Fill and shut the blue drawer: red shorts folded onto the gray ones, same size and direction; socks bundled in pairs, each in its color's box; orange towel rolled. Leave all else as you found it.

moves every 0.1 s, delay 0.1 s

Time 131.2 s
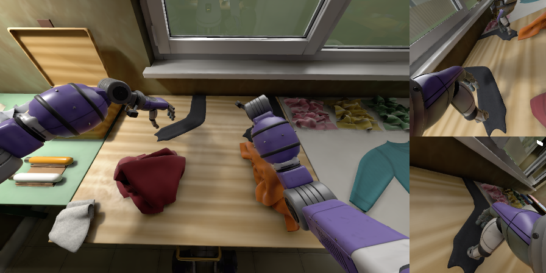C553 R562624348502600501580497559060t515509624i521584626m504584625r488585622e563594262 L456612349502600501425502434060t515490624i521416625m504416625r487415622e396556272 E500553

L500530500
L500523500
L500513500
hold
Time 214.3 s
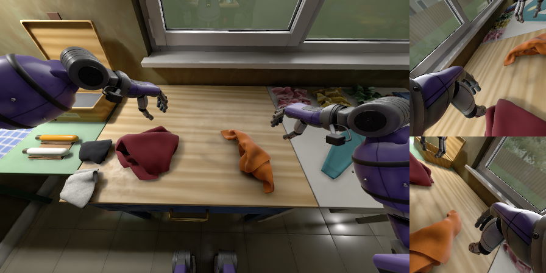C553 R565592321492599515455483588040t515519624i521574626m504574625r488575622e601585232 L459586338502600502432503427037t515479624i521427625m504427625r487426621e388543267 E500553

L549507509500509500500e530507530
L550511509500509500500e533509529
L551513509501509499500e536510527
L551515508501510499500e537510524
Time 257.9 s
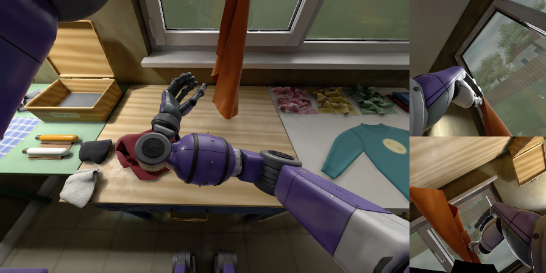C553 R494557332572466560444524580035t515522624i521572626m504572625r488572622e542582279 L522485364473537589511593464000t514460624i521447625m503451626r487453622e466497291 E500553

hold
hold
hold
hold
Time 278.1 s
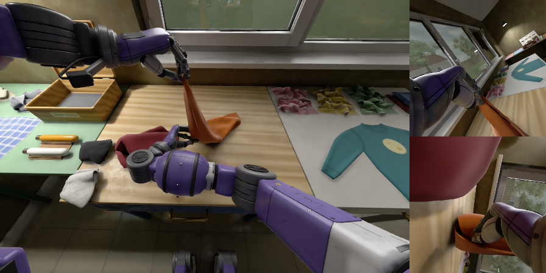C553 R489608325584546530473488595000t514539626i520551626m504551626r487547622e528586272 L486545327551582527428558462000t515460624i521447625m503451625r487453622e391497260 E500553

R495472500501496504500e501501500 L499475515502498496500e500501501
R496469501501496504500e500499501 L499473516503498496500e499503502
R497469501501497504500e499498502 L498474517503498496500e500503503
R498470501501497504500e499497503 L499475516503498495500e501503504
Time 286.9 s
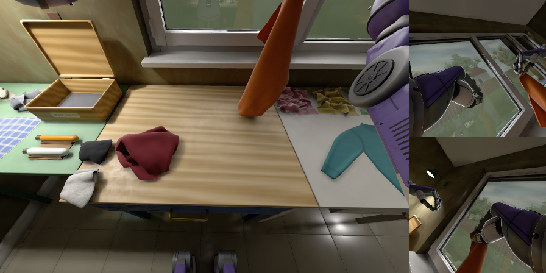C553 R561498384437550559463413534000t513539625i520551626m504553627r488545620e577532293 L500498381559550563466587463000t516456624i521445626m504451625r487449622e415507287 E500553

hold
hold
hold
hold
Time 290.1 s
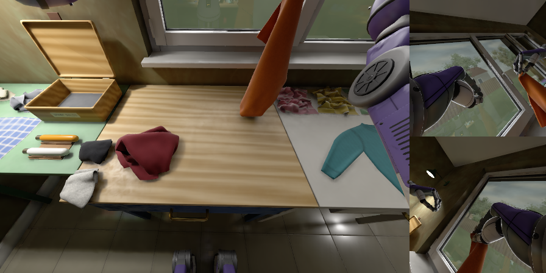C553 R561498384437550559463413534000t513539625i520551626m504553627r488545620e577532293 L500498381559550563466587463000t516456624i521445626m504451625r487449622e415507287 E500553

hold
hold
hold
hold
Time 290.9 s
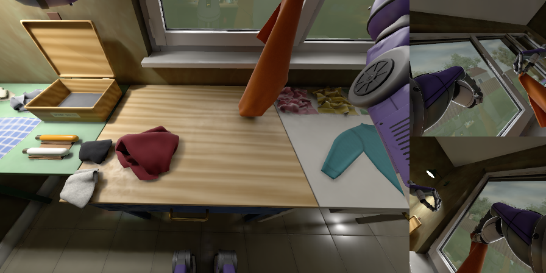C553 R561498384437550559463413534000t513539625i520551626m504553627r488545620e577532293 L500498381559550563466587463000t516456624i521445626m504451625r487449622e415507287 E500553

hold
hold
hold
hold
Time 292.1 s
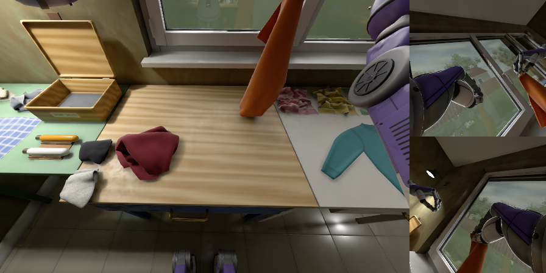C553 R561498384437550559463413534000t513539625i520551626m504553627r488545620e577532293 L500498381559550563466587463000t516456624i521445626m504451625r487449622e415507287 E500553

hold
hold
hold
hold
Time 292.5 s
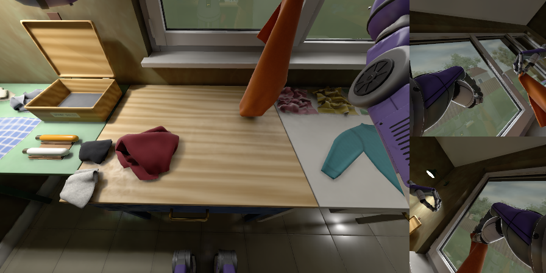C553 R561498384437550559463413534000t513539625i520551626m504553627r488545620e577532293 L500498381559550563466587463000t516456624i521445626m504451625r487449622e415507287 E500553

hold
hold
hold
hold
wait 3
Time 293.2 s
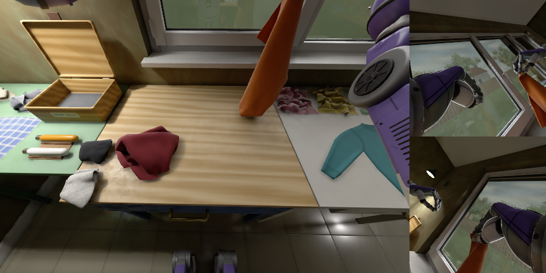C553 R561498384437550559463413534000t513539625i520551626m504553627r488545620e577532293 L500498381559550563466587463000t516456624i521445626m504451625r487449622e415507287 E500553

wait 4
R499500500 L499500500
R497500500 L497500500 B500498500
R495500500 L495500500 B500496500
R495500500 L495500500 B500494500
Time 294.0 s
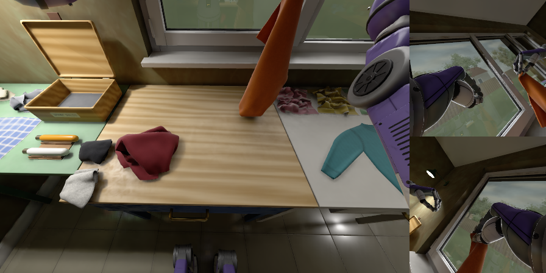C553 R560498384437550559463413534000t513539625i520551626m504553627r488545620e577533293 L499498381559550563466587463000t516456624i521445626m504451625r487449622e415507287 E500553

R493500500 L493500500 B500492500
R491500500 L490500500 B500490500
R489500500 L489500500 B500489500
R488500499 L489500500 B500488500
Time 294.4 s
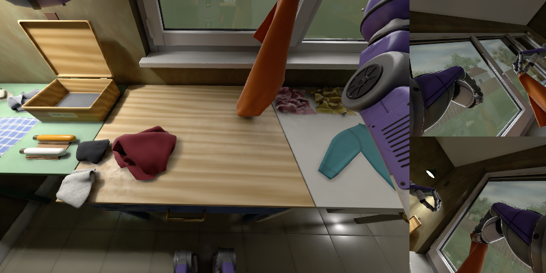C553 R557498384437550559463414534000t513539625i520551626m504553627r488545620e575535293 L496498381559550563466587463000t516456624i521445626m504451625r487449622e413507286 E500553

R486500500 L486500500 B500486500
R486500500 L486500500 B500486500
R485500500 L485500500 B500485500
R485500500 L484499500 B500484500
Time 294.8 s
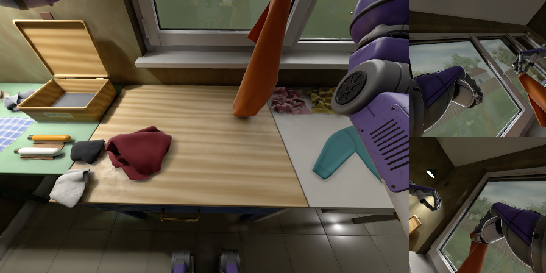C553 R551498384437550559463414534000t513539625i520551626m504553627r488545620e573537294 L490498381559550563466587463000t516456624i521445626m504451625r487449622e410507284 E500553

R484500500 L483499500 B500484500
R485500500 L485500500 B500484500
R484500500 L484501500 B500484500
R484499500 L484500500 B500484500
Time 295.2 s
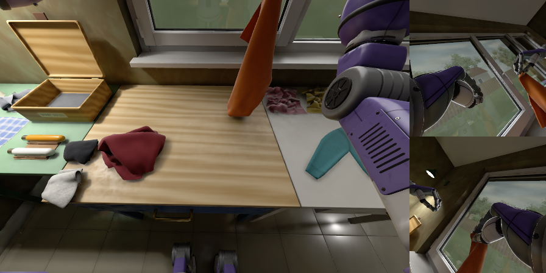C553 R544498384437550559463414534000t513539625i520551626m504553627r488545620e570540295 L483498381559550563466587463000t516456624i521445626m504451625r487449622e406506282 E500553

R485500500 L485500500 B500485500
R486500499 L486500500 B500486500
R485500500 L486500500 B500487500
R487499500 L487500500 B500488500
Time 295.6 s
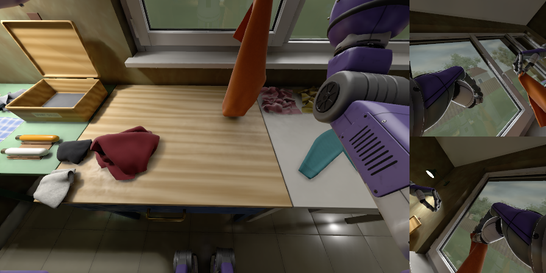C553 R537498384437550559463414534000t513539625i520551626m504553627r488545620e566542295 L476498382559550563466587463000t516456624i521445626m504451625r487449622e404506280 E500553

R490500500 L489500500 B500489500
R491500500 L491500500 B500491500
R492500500 L493500500 B500492500
R493500500 L494500500 B500494500
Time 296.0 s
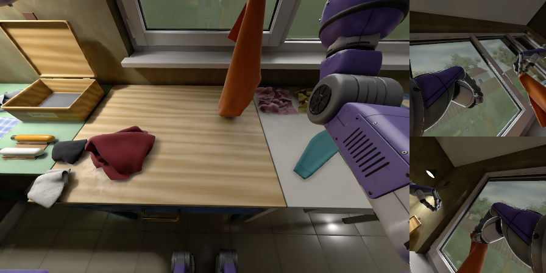C553 R533498384436550559463413534000t513539625i520551626m504553627r488545620e564543296 L472498382559550563466587463000t516456624i521445626m504451625r487449622e402506278 E500553

R496500500 L495500500 B500496500
R498500500
hold
hold
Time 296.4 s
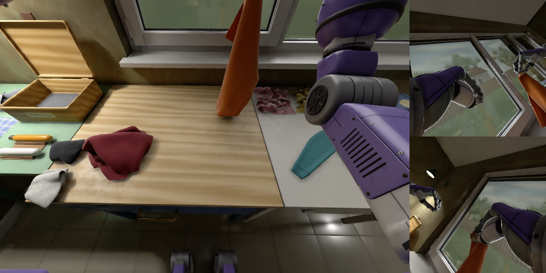C553 R531498384436550559463413534000t513539625i520551626m504553627r488545620e563543296 L470498382559550563466586463000t516456624i521445626m504451625r487449622e401506278 E500553

hold
hold
hold
L500504500498499498500
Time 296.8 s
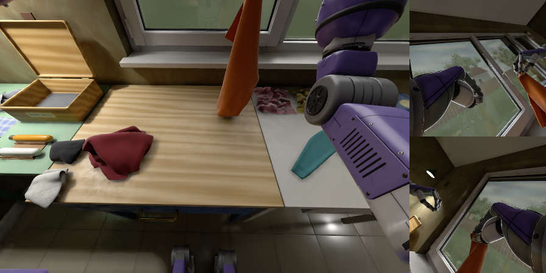C553 R531498384437550559463413534000t513539625i520551626m504553627r488545620e563543296 L470498382559550563466587463000t516456624i521445626m504451625r487449622e401506278 E500553

L500509500495498495500t499502500i500501499m500497500r500497500
L500513501493497492500t499511501i500493500m500492501r500489501
L502515502492497491500t499519501i500489501m499482501r500486500
L504516502491497490500t500517501i500486500m500487500r500485500
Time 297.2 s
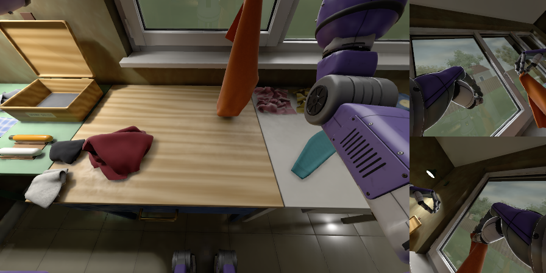C553 R531498384437550559463413534000t513539625i520551626m504553627r488545620e563543296 L470501382561550562473586457000t515459624i521444625m504447625r487445622e400509278 E500553

L504516502491497490500m501488500r500491499
L505516502491496490500m501494500r500495500
L506515503491496490500
L507515503491497490500
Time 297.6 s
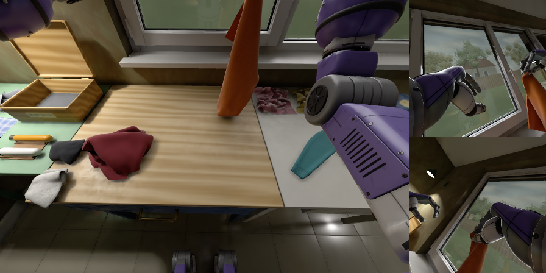C553 R531498384437550559463414534000t513539625i520551626m504553627r488545620e563543296 L472508382565549558488582444030t515476625i521430625m504431626r487430621e399515279 E500553

L508515503491497490500
L508515504491497490500
L509515504491497490500
L511516504491496490500
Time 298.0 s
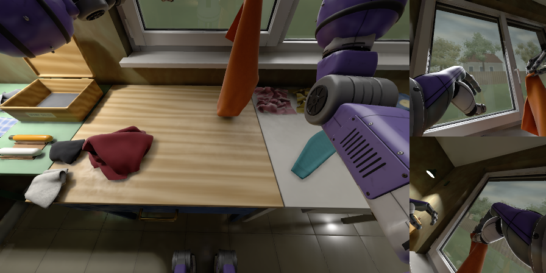C553 R531498384437550559463414534000t513539625i520551626m504553627r488545620e563543296 L475514384570547555503574433032t515476625i521430625m504430626r487430622e400522281 E500553

L511515505491496491500
L511514505491497490500
L511514504491497490500
L511515505491496490500
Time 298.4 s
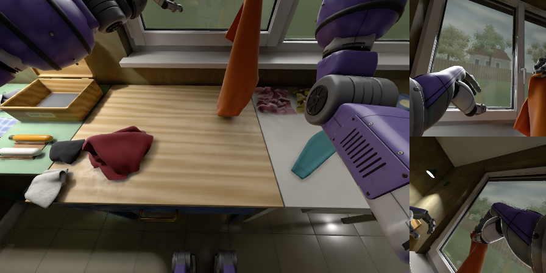C553 R531498384437550559463414534000t513539625i520551626m504553627r488545620e563543296 L480521386574543552517562424032t515476625i521430625m504429626r487430622e404530284 E500553

L512514505491496490500
L512514505491497490500
L513514505491497490500
L515514506491496490500e514510507
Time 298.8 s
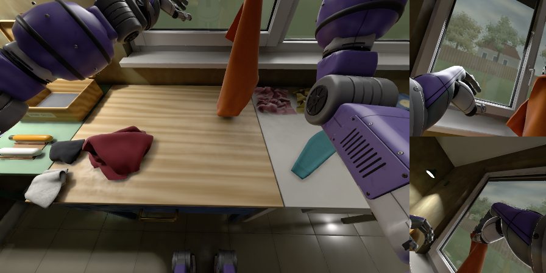C553 R531498384437550559463414534000t513539625i520551626m504553627r488545620e563543296 L485527388577539550529547417032t515476625i521430625m504429626r487430622e408537287 E500553

L517513507491496491500
L518512507491497491500
L520513508491497490500
L522514509491496490500
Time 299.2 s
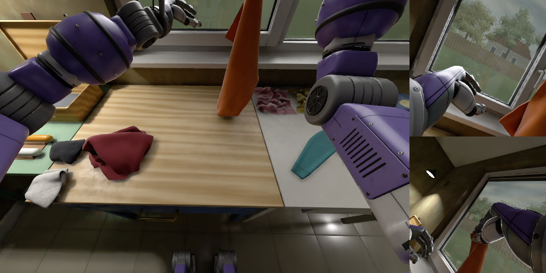C553 R531498384437550559463414534000t513539625i520551626m504553627r488545620e563543296 L492533390580535549539531413032t515476625i521430625m504429626r487430622e415540291 E500553

L524513509491496490500
L524512510491496490500
L524511510491496490500
L521510508493497492500
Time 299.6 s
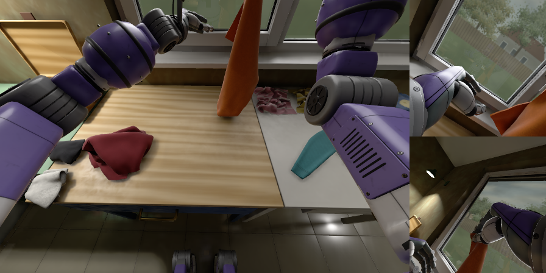C553 R531498384437550559463414534000t513539625i520551626m504553627r488545620e563543296 L503538394583529548547512413032t515476625i521430625m504430626r487430622e427545295 E500553

L515507506495498495500e517499504
L507504503497499497500
L502500500
hold
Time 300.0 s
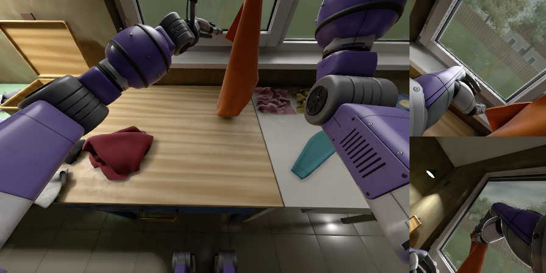C553 R531498384437550559463413534000t513539625i520551626m504553627r488545620e563543296 L509541397583526549550500414032t515476625i521430625m504429626r487430622e435546296 E500553

L500499500
hold
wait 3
L504502503
L509503505
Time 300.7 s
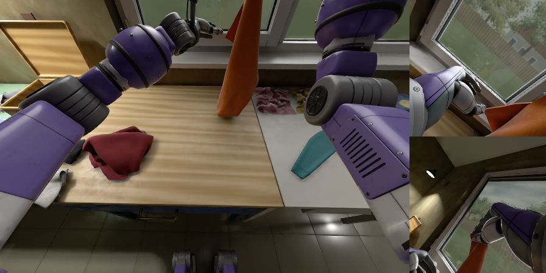C553 R531498384437550559463413534000t513539625i520551626m504553627r488545620e563543296 L509541397583526549550500414032t515476625i521430625m504429626r487430622e435546296 E500553

L514504507
L516505508
L517505506
L517504504
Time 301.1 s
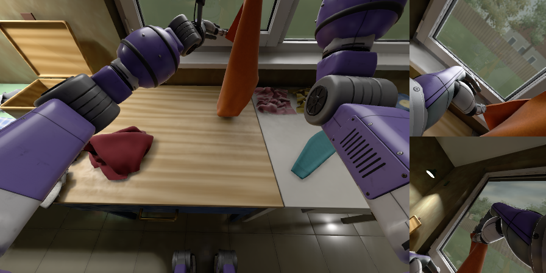C553 R531498384437550559463414534000t513539625i520551626m504553627r488545620e563543296 L515543400584526548550500414032t515476625i521430625m504429626r487430622e442546298 E500553

L518504502
L519503501
L515502501
L511501501
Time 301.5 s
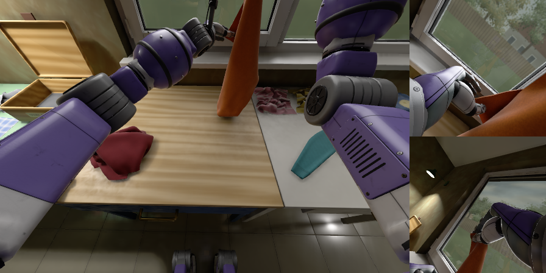C553 R531498384437550559463414534000t513539625i520551626m504553627r488545620e563543296 L523545401584526549550500414032t515476625i521430625m504429626r487430622e450546298 E500553

hold
L502500500
L500500500
hold
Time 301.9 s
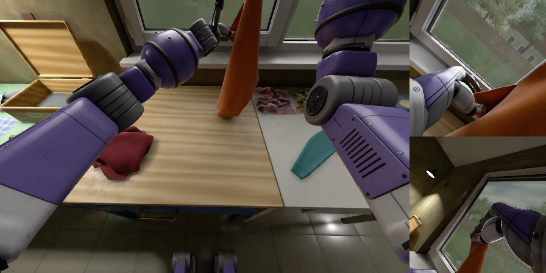C553 R531498384437550559463414534000t513539625i520551626m504553627r488545620e563543296 L526545401584526549550500414032t515476625i521430625m504429626r487430622e453546298 E500553

hold
Lt500492500i500505500m500506500r500505500
hold
Lt500493500i500505500m500506500r500505500
Lt500494500i500505500m500506500r500505500
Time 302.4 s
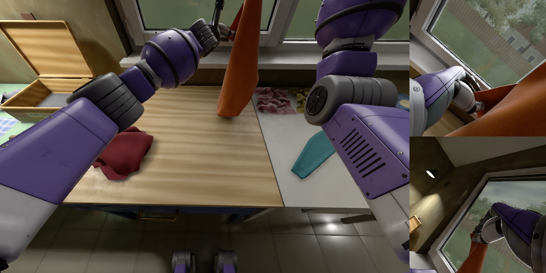C553 R531498384437550559463413534000t513539625i520551626m504553627r488545620e563543296 L526545401583526549550500414020t515470625i521434625m504435626r487434622e453546298 E500553

Lt500495500i500505500m500506500r500505500
Lt500494500i500505500m500506500r500506500
Lt500494500i500505500m500506500r500506500
Lt499494499i500505500m500506499r500506500
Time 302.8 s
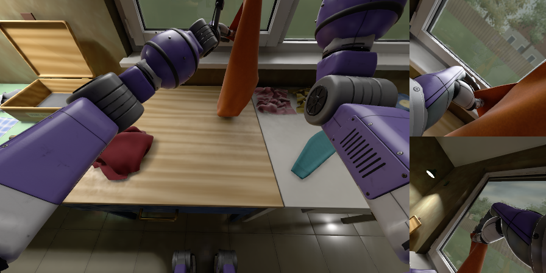C553 R531498384437550559463413534000t513539625i520551626m504553627r488545620e563543296 L526545401583526549550500414007t516463625i521440625m504442626r487441622e453546298 E500553

Lt499493500i500505500m500506500r500506500
Lt500493500i500506500m500506500r500506500
Lt500493499i500507499m500506499r500506500
Lt500497498i500508498m500507498r500506500
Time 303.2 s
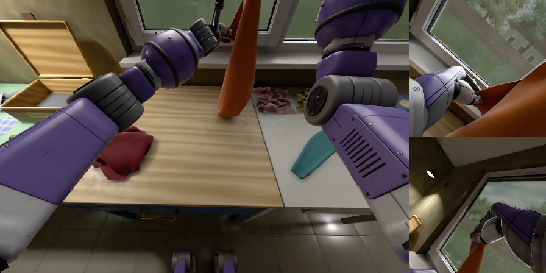C553 R531498384437550559463413534000t513539625i520551626m504553627r488545620e563543296 L526545401583526549550500414000t515461626i521444627m504447627r487448622e453546298 E500553

Lt500494498m500504498
Lt501482495i499508497m500505497
Lt502473491i498511495m501507496
Lt502468488i498515493m501509495
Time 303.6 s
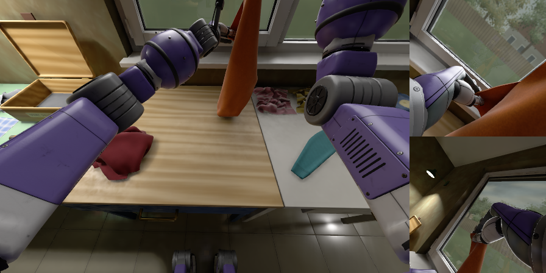C553 R531498384437550559463413534000t513539625i520551626m504553627r488545620e563543296 L526545401583526549550500414000t516460626i522445626m503448626r487453622e453546298 E500553

hold
Li498517494
hold
hold
